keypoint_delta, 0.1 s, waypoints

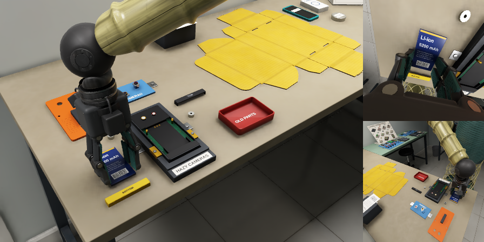R -120 509 477, 11 98 -14, 81 -1 59, 52. Base. Camera 536, 1 64 77, 100 -1 0

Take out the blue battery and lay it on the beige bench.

R500503499508499507493499496 B500500500
